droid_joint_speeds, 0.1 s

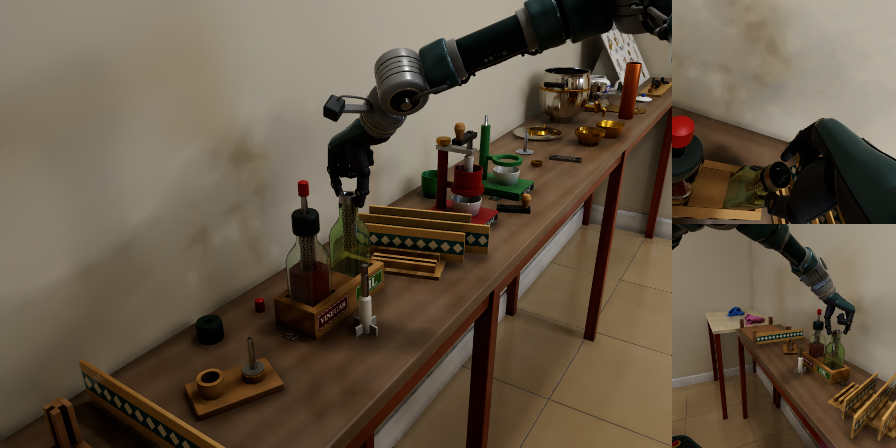R joints 39 102 -61 96 -119 44 -113, 415 -617 183, 3 1 -100, 65 -76 1, 26, tips 15 18 124, 15 74 125, 7 44 68, -10 42 59, -22 40 53. Torso joints 710. Base. Camera 320 278 533, 12 -90 -41, -99 -11 -4

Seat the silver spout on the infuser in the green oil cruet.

[0.02, 0.03, 0.04, 0.02, 0.05, 0.05, -0.05, 0.72, 0.000, 0.000, 0.000, -0.001, 0.010, 0.000, 0.000, -0.003, 0.012, 0.000, -0.003, 0.021, 0.004, -0.004, 0.018, 0.001, 0.000, 0.000, 0.00]
